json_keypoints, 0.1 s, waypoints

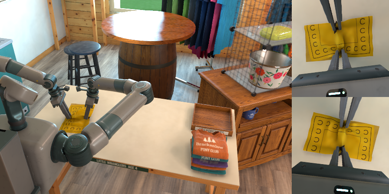R 562 -38 16, -6 28 -96, 97 24 0, 12. L 537 70 17, 7 -28 -96, -97 -23 0, 12. Base. Camera -654 -675 1045, 82 17 -55, 22 -97 2
{"right": {"points": [569.9, -72.0, 131.2, 546.4, -41.8, 16.3, 577.9, -34.1, 16.5]}, "left": {"points": [528.5, 103.7, 131.6, 521.2, 65.8, 16.8, 552.6, 73.4, 16.8]}, "base": [0.0, 0.0, 0.000]}

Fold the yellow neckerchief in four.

{"right": {"points": [571.8, -72.0, 131.2, 547.9, -41.7, 16.5, 578.6, -34.3, 16.4]}, "left": {"points": [530.2, 104.0, 131.6, 522.6, 65.9, 17.0, 553.3, 73.4, 16.8]}, "base": [0.1, 0.4, 0.000]}
